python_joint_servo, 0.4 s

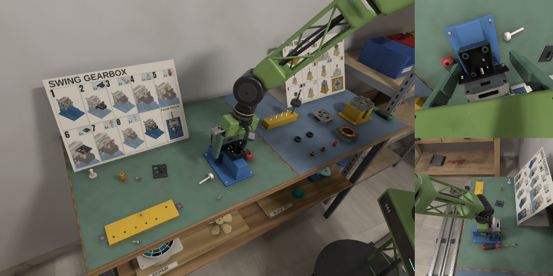R joints 8 30 114 11 31 34, 769 -81 82, 11 8 -99, 78 61 14, 104. Torso joints 561. Base. Camera 795 533 680, 7 -74 -67, -98 -16 8
arm.servo_j([0.147, 0.519, 1.997, 0.193, 0.535, 0.597])
arm.gripper.move(0.104)
torso.move(0.561)
base.move(0.000, 0.000, 0.000)

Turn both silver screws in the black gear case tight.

arm.servo_j([0.171, 0.465, 1.998, 0.106, 0.628, 0.650])
arm.gripper.move(0.062)
base.move(0.000, 0.000, -0.001)
